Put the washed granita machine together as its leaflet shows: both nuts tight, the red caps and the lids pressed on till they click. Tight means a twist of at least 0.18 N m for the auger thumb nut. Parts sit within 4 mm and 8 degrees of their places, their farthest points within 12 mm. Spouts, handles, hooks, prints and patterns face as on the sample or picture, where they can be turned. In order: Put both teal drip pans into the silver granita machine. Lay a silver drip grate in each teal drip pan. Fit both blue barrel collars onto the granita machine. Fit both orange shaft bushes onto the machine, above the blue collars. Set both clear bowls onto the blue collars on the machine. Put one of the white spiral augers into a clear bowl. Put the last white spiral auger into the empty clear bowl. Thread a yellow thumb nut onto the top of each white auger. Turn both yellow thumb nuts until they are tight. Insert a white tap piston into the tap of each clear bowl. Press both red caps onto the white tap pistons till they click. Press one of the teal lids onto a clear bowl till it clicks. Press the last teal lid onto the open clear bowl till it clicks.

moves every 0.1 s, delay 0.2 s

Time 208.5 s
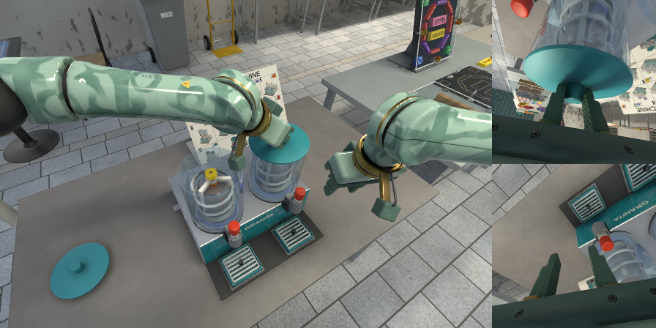C548 R549595319495597525401499485041e620541280 L520583349547573551428499569025e426531305 E500549

hold
L500510500497500501500
L500514500496500502500e505501501
L500518499496500502500e506502501
L500521499496500503500e506506501
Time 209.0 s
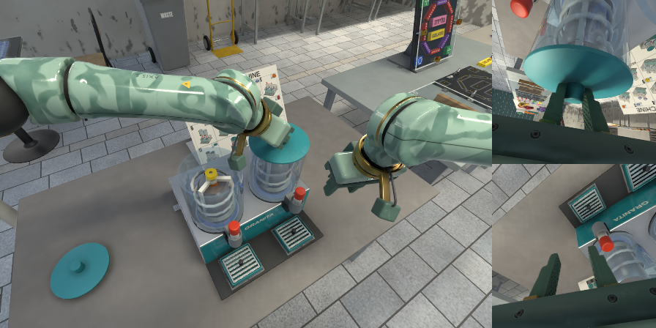C548 R549595319495597525401499485041e620541280 L520584350547573550428499569025e426531305 E500549

L500522499496500504500
L500524499
L500525499
hold
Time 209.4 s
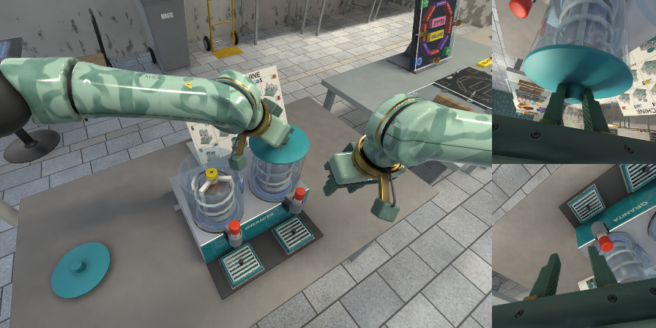C548 R549596320495597525401499485041e620542281 L520584351547573550428500569025e427531306 E500549

hold
L500516499497500503500
L500507498498500501500
L500501498499500501500
L500497498500500500500
L500496498
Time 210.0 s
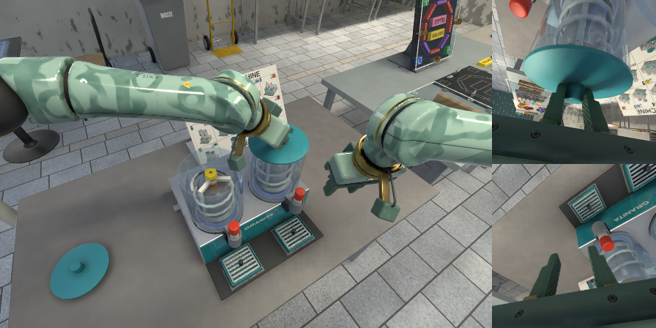C548 R549595319495597524401498485041e620541280 L520584349547573550427500569025e426531304 E500549

hold
hold
hold
L500504499498500500500
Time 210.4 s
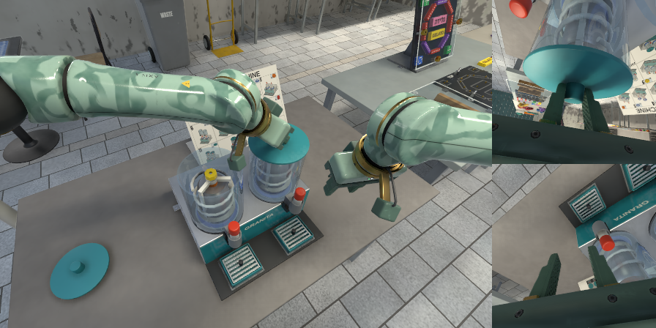C548 R549595319495597525401499485041e620541280 L520584349546573550427499569025e426530304 E500549

L500510499498500501517
L500509498
L501510497
hold
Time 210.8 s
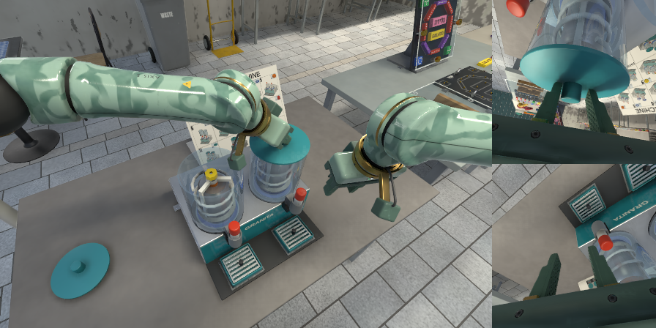C548 R549595319495597525401499485041e620541280 L520584350546573550427499569041e427531305 E500549

L502507495
L498494491499501501500
L492480485500501500508
L484470485
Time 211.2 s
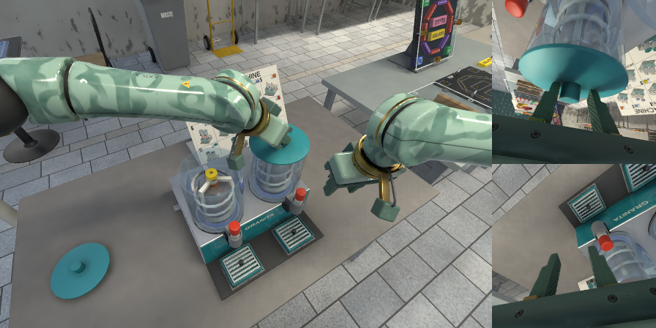C548 R549596319495597524401498485041e620541280 L519582348546574549428499569042e425530304 E500549

L476472484e476477491
L465481487499499501500
L455490490498499501500
L448497493497499501500
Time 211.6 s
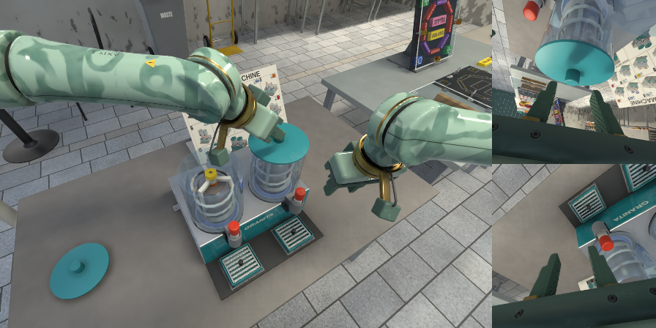C548 R549595319495597525401498485041e620541280 L509572342546573550427499569049e414522300 E500549

L445501494497498502500
L444505495496498503500
L444507496495498503500
L444509496495497503500
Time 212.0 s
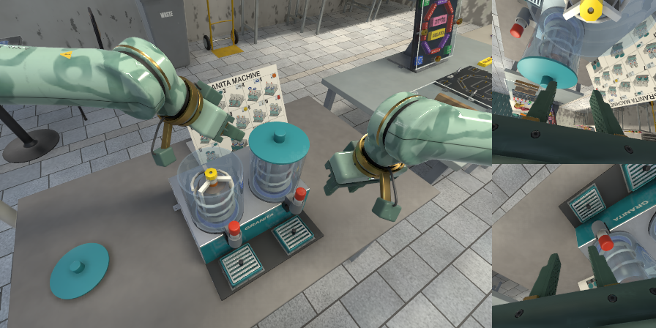C548 R549595319495597525401498485041e620541280 L484572339543577547426501567049e395522290 E500549

L444512496495496503500
L446517495494497504500e471506470
L448522494494497504500e475508471
L453528493494496504500e479509474
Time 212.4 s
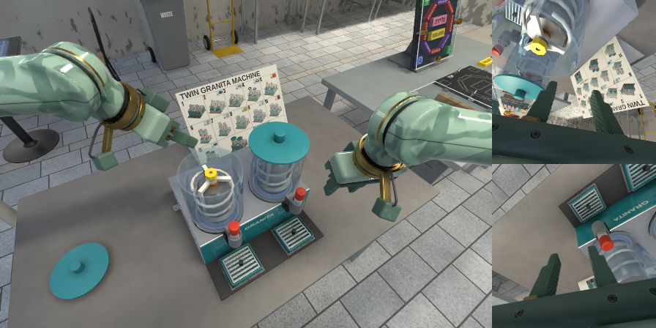C548 R549595319495597525401498485041e620541280 L461578337538582543423502563049e381525277 E500549

L458535490494496504500
L464541487495496504500
L469544484495496504500
L472545482495496504500
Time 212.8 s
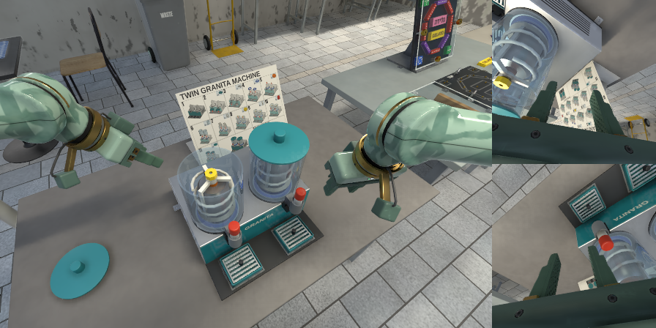C548 R549595319495597525401498485041e620541280 L445592333532587538419503559049e373530267 E500549

L473545481494496504500
L471542478495496504500
L468538475495496504500
L464530473495496504500
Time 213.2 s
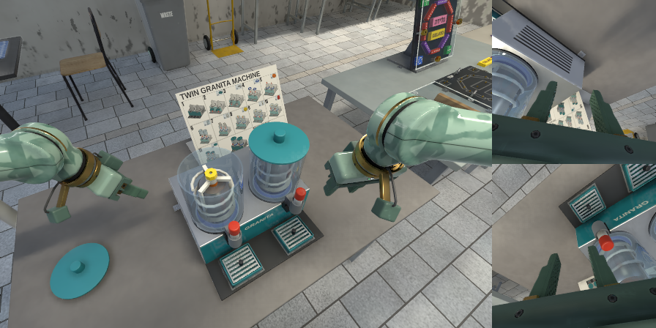C548 R549595319495597525401498485041e620541280 L433611325525591533416503554049e370537261 E500549

L460525471495496504500
L458520469496496504500
L457516468496497504500
L456512469496497503500
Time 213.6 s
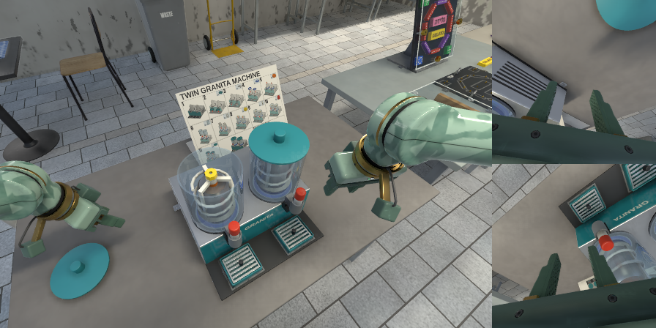C548 R549595319495597525401498485041e620541280 L416623313518594528413502549049e365539248 E500549

L457511470497497503500
L461513473497497503500
L465515477497498502500
L471519482498499502500
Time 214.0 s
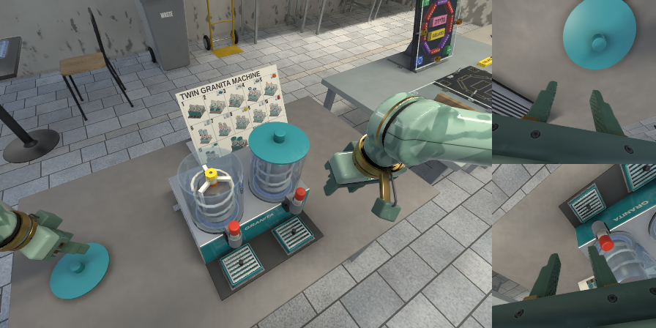C548 R549595319495597525401498485041e620541280 L398629300513596524411501545049e363538232 E500549

L479522488499499502500
L490522495
L498519501
L502512502
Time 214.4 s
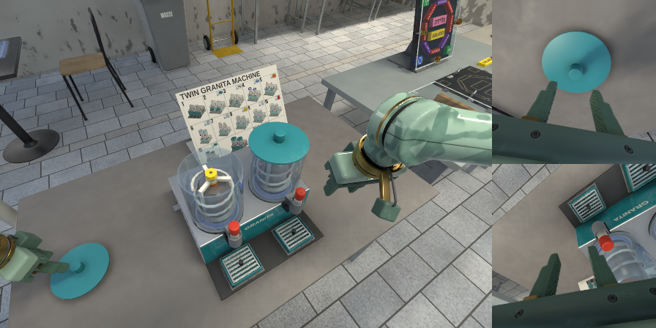C548 R549595319495597525401499485041e620541280 L389638295511597522410500544049e363538231 E500549

hold
hold
hold
hold
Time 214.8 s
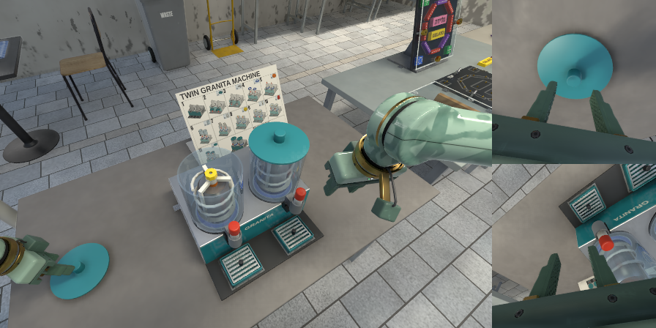C548 R549595319495597525401499485041e620541280 L389641295510597522410500544049e363539234 E500549

L501510502
L502520505500499499500
L503524506
L503522505500500500500
L502519503
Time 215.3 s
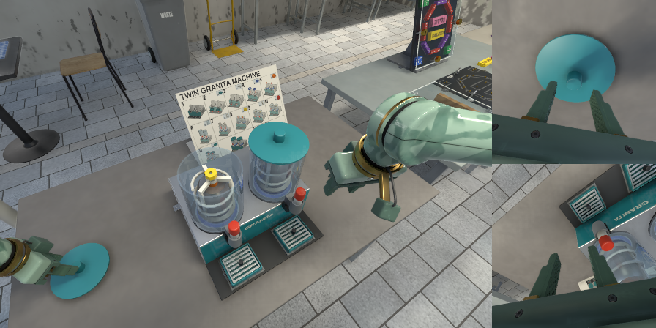C548 R549595319495597525401499485041e620541280 L390646297511597522410500543049e364542240 E500549

L501515502
L501509502
L501504501
hold
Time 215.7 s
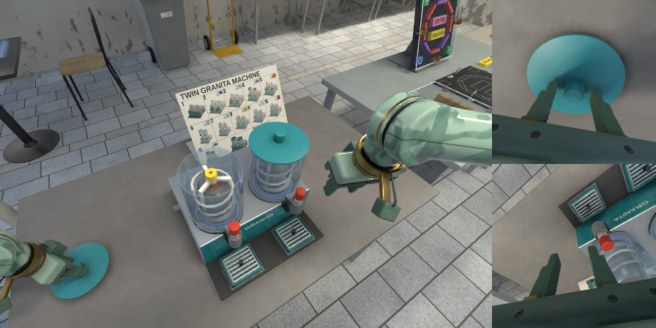C548 R549595319495597525401499485041e620541280 L390654298511597522410500543049e365545246 E500549

L500501500500500500460
L500501500500500500460
L500501499500500500460
hold
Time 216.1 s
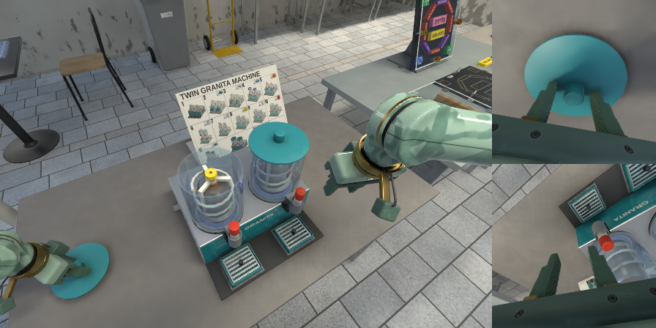C548 R549595319495597525401499485041e620541280 L390655299511597522410500543026e365545246 E500549

hold
hold
L500490500
L501477501
L507468508500501500500
